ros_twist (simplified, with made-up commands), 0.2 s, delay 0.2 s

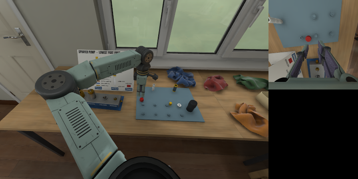R 706 79 847, 0 0 -100, -100 -5 0, 30. Base. Camera 236 18 1320, 70 16 -69, 22 -98 0

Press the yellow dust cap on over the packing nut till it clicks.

twist: {linear: {x: 0.033, y: -0.241, z: -0.037}, angular: {x: -0.04, y: 0.00, z: 0.68}}
gripper: {position: 0.030}
cmd_vel: {linear: {x: 0.000, y: 0.000}, angular: {z: 0.00}}
